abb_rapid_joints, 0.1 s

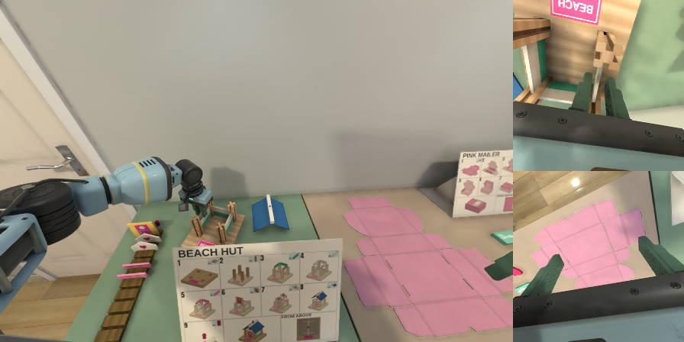R joints 11 80 27 122 92 -112 30, 324 -468 333, 1 -1 -100, 1 100 -1, 110. L joints 97 36 -98 72 86 -73 24, 573 266 108, 1 -1 -100, 23 97 -1, 20. Torso joints 470. Base. Head 5 38. Camera 157 8 662, 79 7 -62, 9 -100 0
T_ROB_R: MoveAbsJ [10.9,80.3,27.5,122.3,91.9,-111.9,30.0], vmax, fine, tool0;
T_ROB_R: g_MoveTo 110.0;
T_ROB_L: MoveAbsJ [96.6,35.7,-98.0,71.7,85.6,-72.6,23.9], vmax, fine, tool0;
T_ROB_L: g_MoveTo 19.7;
Set_torso [469.9];
Set_base [0.0,0.0,0.0];
Set_head [5.1,38.0];

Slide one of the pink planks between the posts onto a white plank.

T_ROB_R: MoveAbsJ [11.0,80.3,27.7,122.4,92.0,-112.0,30.1], vmax, fine, tool0;
T_ROB_L: MoveAbsJ [100.9,38.9,-97.1,77.2,87.2,-76.9,19.2], vmax, fine, tool0;
